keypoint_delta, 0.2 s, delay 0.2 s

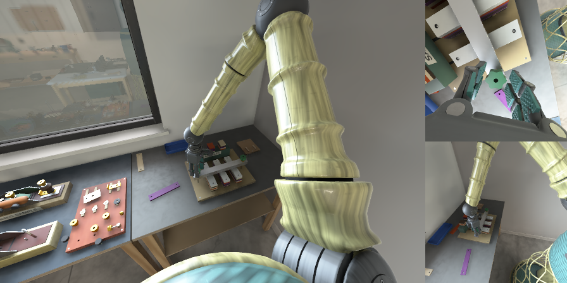R -83 648 552, 0 100 0, -34 0 -94, 50. Base. Camera 757, 0 63 77, 100 0 0

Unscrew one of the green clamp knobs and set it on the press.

R500499499544500455458501546 B500500500
